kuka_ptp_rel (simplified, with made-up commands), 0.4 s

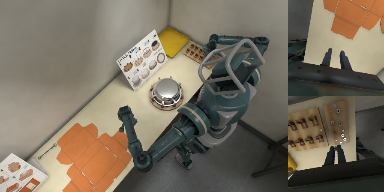R joints 53 76 -68 106 78 -78 108, 395 -402 89, 1 0 -100, -98 -19 -1, 10. L joints 78 92 -85 115 87 -84 131, 339 441 165, 0 1 -100, 95 30 0, 26. Torso joints 474. Base. Camera -118 605 1381, 40 -27 -88, -65 -76 -6

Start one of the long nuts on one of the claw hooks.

R: PTP_REL {A1 7.51, A2 -7.03, A3 -2.80, A4 6.99, A5 -0.45, A6 -6.96, A7 -30.75}
R: GRIP(0.3)
L: PTP_REL {A1 0.05, A2 0.04, A3 0.06, A4 0.10, A5 0.02, A6 -0.09, A7 0.06}
